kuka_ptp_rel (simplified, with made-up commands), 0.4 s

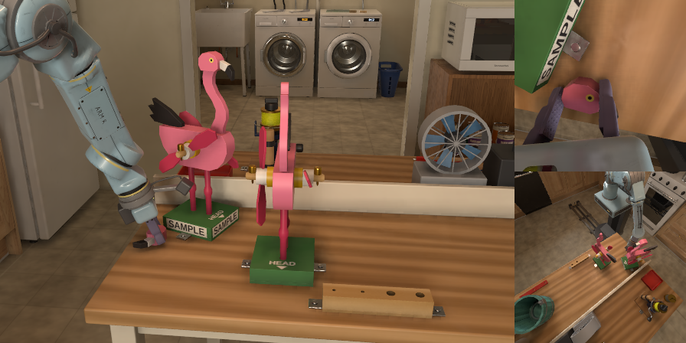R joints -64 61 13 89 -69 34 -89, 295 567 19, 31 13 -94, 39 -92 0, 44. Torso joints 580. Base. Camera 596 -320 518, -11 92 -37, 99 11 -1

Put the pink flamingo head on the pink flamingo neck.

PTP_REL {A1 0.02, A2 0.05, A3 0.02, A4 -0.05, A5 0.03, A6 0.05, A7 -0.07}
GRIP(28.9)
